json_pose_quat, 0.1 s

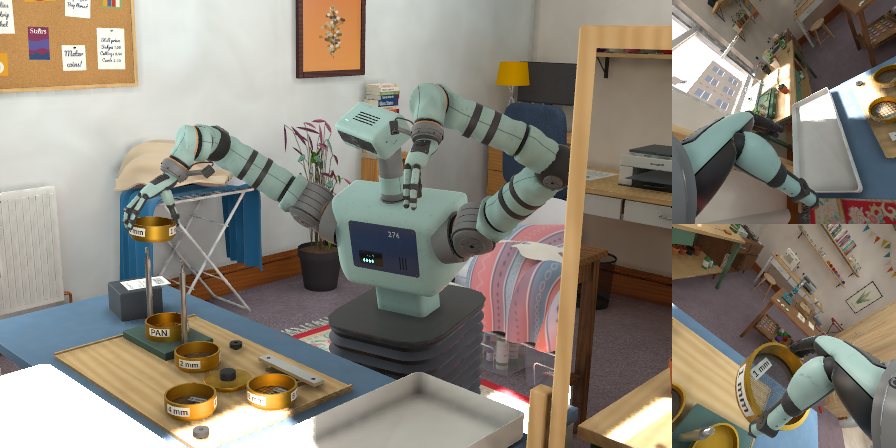R 593 -320 1133, 7 -2 -100, 93 -36 7, 81, tips 12 -14 101, 18 95 101, 3 93 103. L 449 237 1233, 0 0 -100, -96 -27 0, 81, tips 13 10 103, 18 -89 104, 3 -90 105. Base. Camera 1831 925 1557, -82 -52 -24, -53 85 1
{"right": {"position": [0.593, -0.320, 1.133], "rotation": [0.028, 0.825, 0.563, 0.025], "gripper": 0.081, "thumb": [0.012, -0.014, 0.101], "index": [0.018, 0.095, 0.101], "middle": [0.003, 0.093, 0.103]}, "left": {"position": [0.449, 0.237, 1.233], "rotation": [0.000, 0.798, -0.602, -0.003], "gripper": 0.081, "thumb": [0.013, 0.010, 0.103], "index": [0.018, -0.089, 0.104], "middle": [0.003, -0.090, 0.105]}, "base": [0.000, 0.000, 0.000]}

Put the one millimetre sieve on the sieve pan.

{"right": {"position": [0.560, -0.339, 1.150], "rotation": [0.029, 0.781, 0.623, 0.025], "gripper": 0.080, "thumb": [0.011, -0.001, 0.104], "index": [0.017, 0.084, 0.104], "middle": [0.003, 0.087, 0.105]}, "left": {"position": [0.450, 0.237, 1.233]}}
